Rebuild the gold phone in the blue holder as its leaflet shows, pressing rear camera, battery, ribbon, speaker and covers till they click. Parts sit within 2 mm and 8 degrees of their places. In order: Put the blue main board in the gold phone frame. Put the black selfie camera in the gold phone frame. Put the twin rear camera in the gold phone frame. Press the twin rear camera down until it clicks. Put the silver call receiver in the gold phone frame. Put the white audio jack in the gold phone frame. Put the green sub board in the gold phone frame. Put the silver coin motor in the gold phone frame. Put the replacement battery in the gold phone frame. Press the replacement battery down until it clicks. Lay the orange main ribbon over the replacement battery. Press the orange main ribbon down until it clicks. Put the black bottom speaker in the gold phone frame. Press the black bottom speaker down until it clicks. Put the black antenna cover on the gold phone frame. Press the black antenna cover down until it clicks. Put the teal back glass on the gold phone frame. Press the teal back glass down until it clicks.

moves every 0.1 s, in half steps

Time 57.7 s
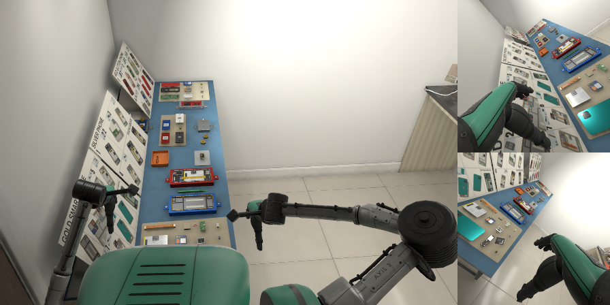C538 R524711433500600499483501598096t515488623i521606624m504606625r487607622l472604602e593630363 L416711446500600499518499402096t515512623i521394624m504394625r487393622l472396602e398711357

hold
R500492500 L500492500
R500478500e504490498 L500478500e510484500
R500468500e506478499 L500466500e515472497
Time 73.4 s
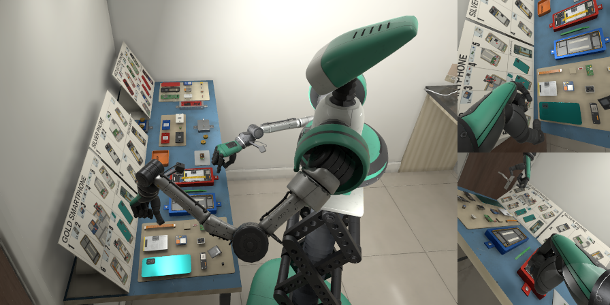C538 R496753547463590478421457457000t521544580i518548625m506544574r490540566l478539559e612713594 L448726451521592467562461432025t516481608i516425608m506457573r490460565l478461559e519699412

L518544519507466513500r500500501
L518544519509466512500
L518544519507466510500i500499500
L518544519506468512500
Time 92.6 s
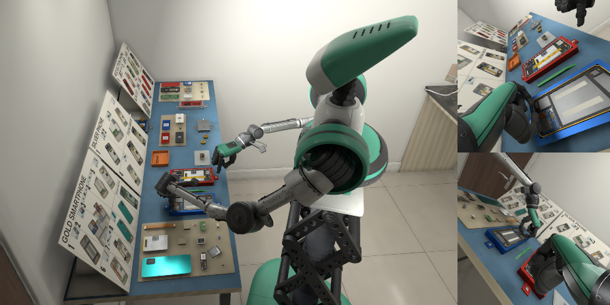C538 R496753547463590478421457457000t521544580i518548625m506544574r490540566l478539559e612713593 L451766514501600500518500402005t517468607i518439608m507456573r490459565l478460558e517706440

L531476453500502500500t500508500i499492500
L547486425
L557494410500502500500l501500501
L559496407
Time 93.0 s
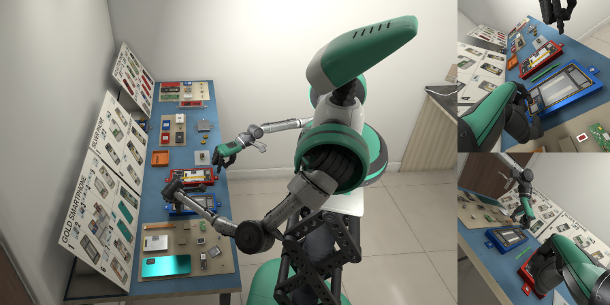C538 R496753547463590478421457457000t521544580i518548625m506544574r490540566l478539559e612713593 L459762501500600500517500402017t517475607i517431608m507456574r490459566l478461559e524710423

L561498408500502497500
L559500409500504497500
L558500408
L557500410
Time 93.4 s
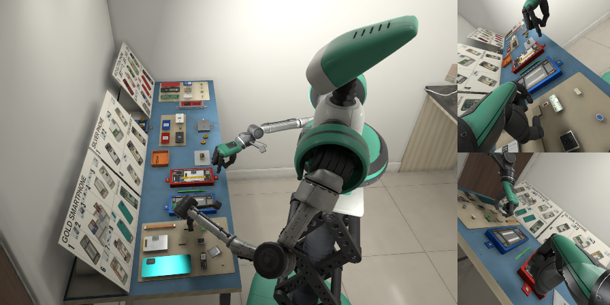C538 R496753547463590478421457457000t521544580i518548625m506544574r490540566l478539559e612713593 L471762483500600500516500401017t517476607i517431608m507456574r490459566l479461560e536707403

L548502424500502497500
L537508442
L521514466
L510516487
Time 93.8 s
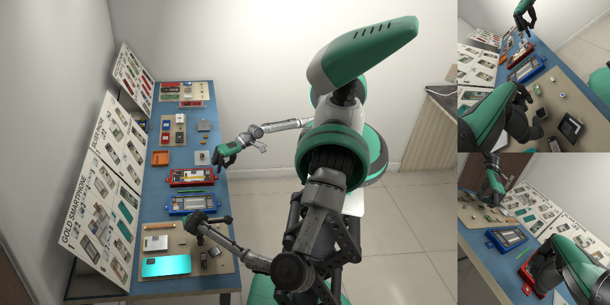C538 R496753547463590478421457457000t521544580i518548625m506544574r490540566l478539559e612713593 L480763468501600500515500401017t517476607i517431608m507456574r490459566l479461560e544702392

L502510497
L500504500
hold
hold
hold
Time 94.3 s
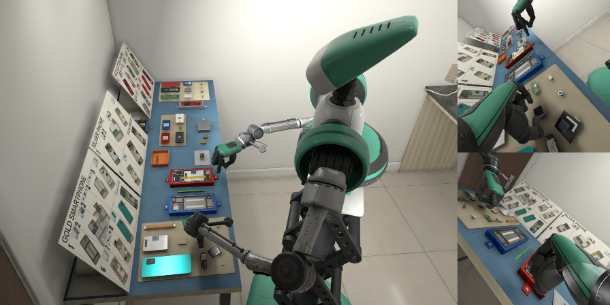C538 R496753547463590478421457457000t521544580i518548625m506544574r490540566l478539559e612713593 L481765468501600500515499401017t517476607i517431608m507456574r490459566l479461560e544702392

L500512500t499498499i500502499
L500524500t500497499i501504499m500500498r500500498l500500498
L500524500t500499499i500501499m500500501r500501500l500501500
L498516499t500498499i500502499m500500499r500500499l500500499
